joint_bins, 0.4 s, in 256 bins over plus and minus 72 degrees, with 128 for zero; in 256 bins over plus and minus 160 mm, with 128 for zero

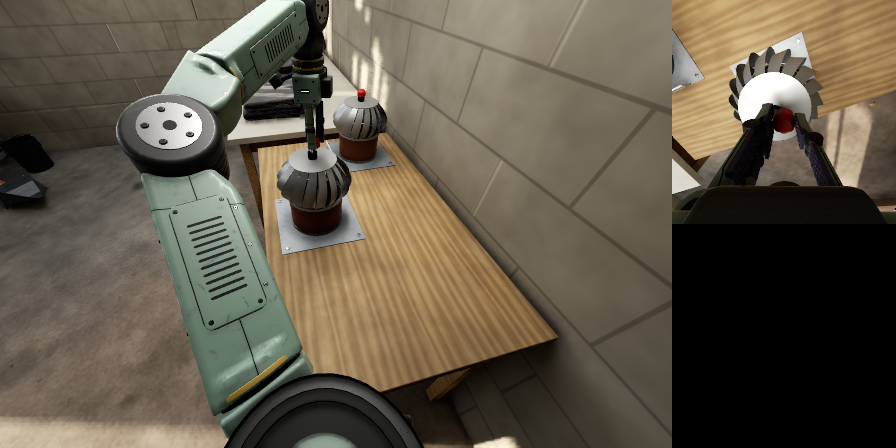R joints -32 116 89 60 67 104 -108, 832 -16 1047, 0 0 -100, -97 24 0, 27. Torso joints 618. Base. Head -6 45. Camera 237 -9 1350, 70 -7 -71, -10 -99 0

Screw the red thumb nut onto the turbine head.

132 127 131 121 129 128 125 3 128 128 128 128 128 128
